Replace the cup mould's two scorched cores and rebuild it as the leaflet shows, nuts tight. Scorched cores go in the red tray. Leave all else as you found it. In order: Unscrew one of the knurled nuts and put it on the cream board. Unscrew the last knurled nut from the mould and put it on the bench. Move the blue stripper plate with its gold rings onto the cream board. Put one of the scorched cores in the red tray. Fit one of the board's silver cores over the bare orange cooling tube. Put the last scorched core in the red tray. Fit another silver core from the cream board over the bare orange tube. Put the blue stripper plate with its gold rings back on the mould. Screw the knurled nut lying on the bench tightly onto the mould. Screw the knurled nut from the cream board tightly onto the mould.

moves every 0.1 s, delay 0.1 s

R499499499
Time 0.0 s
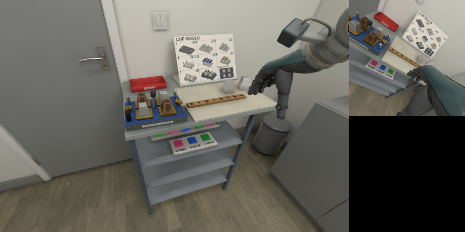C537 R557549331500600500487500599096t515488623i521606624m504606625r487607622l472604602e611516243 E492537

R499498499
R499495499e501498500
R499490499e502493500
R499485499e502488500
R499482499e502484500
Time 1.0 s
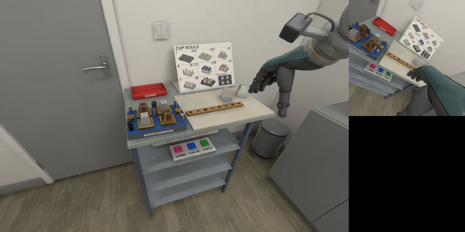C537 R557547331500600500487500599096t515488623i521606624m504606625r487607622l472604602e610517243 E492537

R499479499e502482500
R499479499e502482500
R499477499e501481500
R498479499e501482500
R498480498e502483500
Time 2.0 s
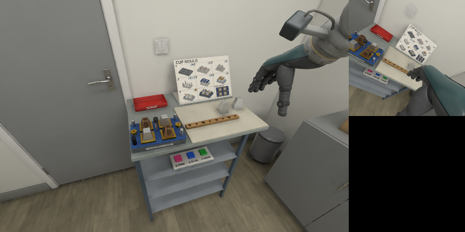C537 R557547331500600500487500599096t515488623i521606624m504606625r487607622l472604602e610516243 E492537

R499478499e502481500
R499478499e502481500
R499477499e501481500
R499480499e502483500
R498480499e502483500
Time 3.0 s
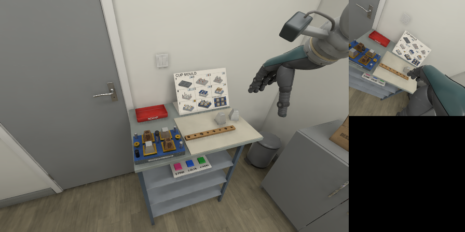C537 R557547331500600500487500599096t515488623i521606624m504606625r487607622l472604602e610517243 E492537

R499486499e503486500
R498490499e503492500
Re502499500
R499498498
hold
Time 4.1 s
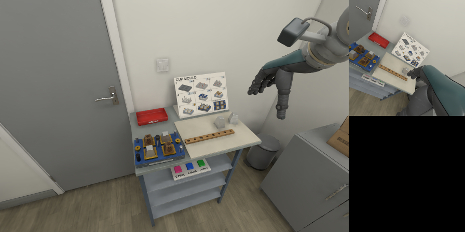C537 R557548331500600500487500599096t515488623i521606624m504606625r487607622l472604602e611516244 E492537

B524476518
B530471522
B535467525
B539464529
B543460531
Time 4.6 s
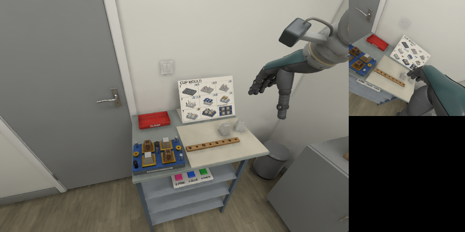C537 R557549331500600500487500599096t515488623i521606624m504606625r487607622l472604602e611517244 E492537

B546458534
B549456535
B550454536
B550453536
B550454536
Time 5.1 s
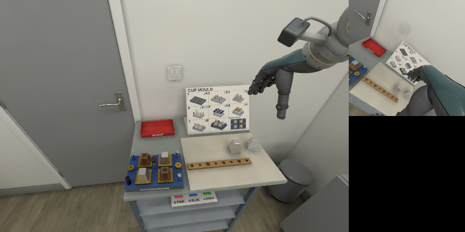C537 R557549331500600500487500599096t515488623i521606624m504606625r487607622l472604602e611516243 E492537

B549456535
R497499499 B546458534
B543460532
B539463529
B534467525
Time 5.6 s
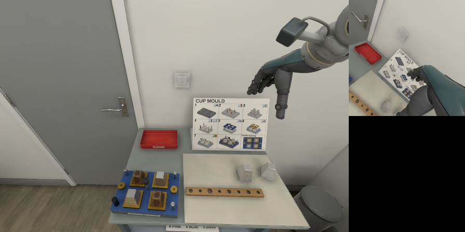C537 R556549331500600499487501599096t515488623i521606624m504606625r487607622l472604602e610516243 E492537

B529472522
B524478518
B518483513
B512489508
B505495504
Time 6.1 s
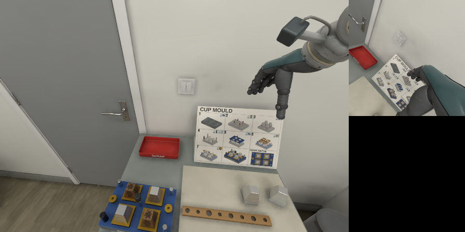C537 R556549330500600499487501599096t515488623i521606624m504606625r487607622l472604602e610516242 E492537

hold
hold
hold
hold
hold
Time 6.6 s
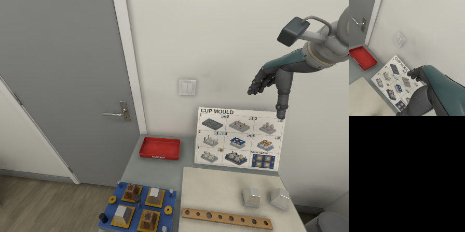C537 R556548330500600500487500599096t515488623i521606624m504606625r487607622l472604602e611516243 E492537

hold
hold
hold
E498505
R499500499 E489525
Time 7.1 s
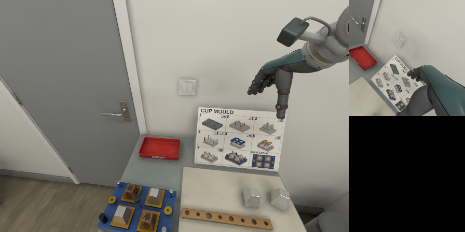C537 R557549331500600499487501599096t515488623i521606624m504606625r487607622l472604602e611516243 E492537

E477551
E468569
E470566
hold
hold
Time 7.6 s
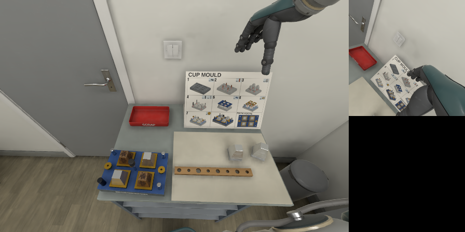C551 R545544340500600499476501597096t515488623i521606624m504606625r487607622l472604602e608511259 E486551

hold
hold
hold
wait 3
Rr500497501
Ri501500500m501500500r500476499l501488505
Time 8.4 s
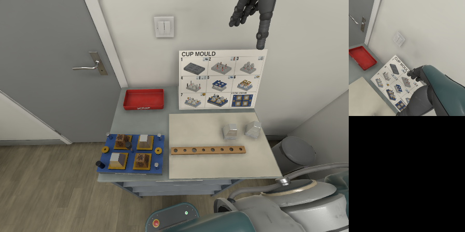C555 R541542343500600499472500596096t515488623i521606624m504606625r487607622l472604602e607510264 E484555

Ri502500500m502500500r501442481l505457504
Ri502500500r502440455l507437480
Rr503463450l505450456
Rl503479458
hold
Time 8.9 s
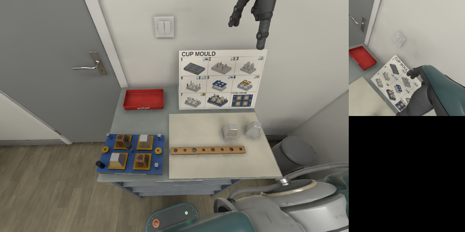C555 R541542343500600499472500596096t515488623i523605624m506606625r489540581l478540585e607510264 E484555

Rl500502493
Rr500500498l500501497
R499500498500501501500r500500498l500500497
R500501499499503502500r500500497
R502503499498505505500
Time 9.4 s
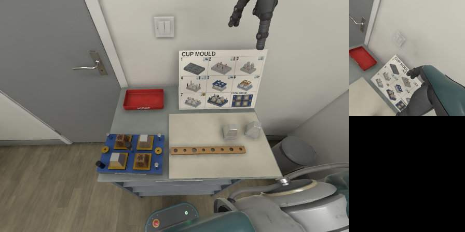C555 R541542343499600499473500596096t515488623i523606624m506606625r490540568l479539560e607510264 E484555

R504505499496507507500
R505507500495510509500
R505508500494512511500
R505510500493514513500
R505513501492516515500e509519499
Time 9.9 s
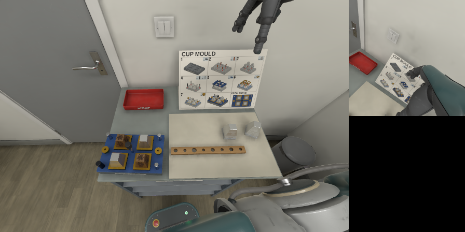C555 R543546343482598492490506599096t515488623i523606624m506606625r490540567l479539560e610515264 E484555

R504515502490518517500
R503517502488520518500
R502519502486521519500
R500521503485522520500e508530504
R497523504483523520500e507531506
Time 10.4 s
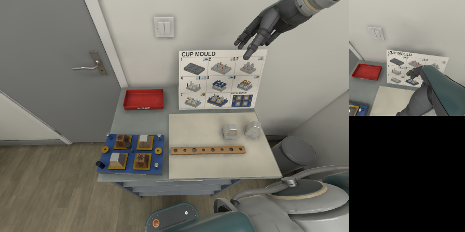C555 R544555344446583485520530593096t515488623i523606624m506606625r490540567l479539560e614526264 E484555

R494525504481524520500e505531508
R490526504479524520500e503533511
R486528504477524520500e501533513
R482529504474524519500e499532514
R478530503473524518500e496530517
